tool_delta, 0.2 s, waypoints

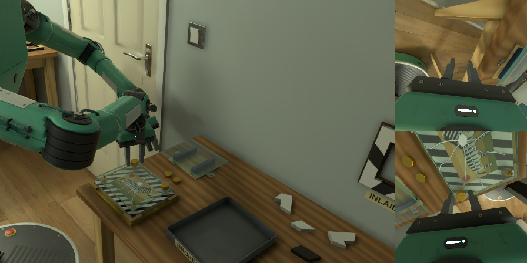R -145 668 947, 0 100 0, -87 0 -49, 36. L -104 755 1164, 41 86 -30, 69 -51 -51, 30. Base. Camera 1529, 5 49 87, 100 -10 0

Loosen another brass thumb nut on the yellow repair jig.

R500500500500500475464 L500500500 B500500500
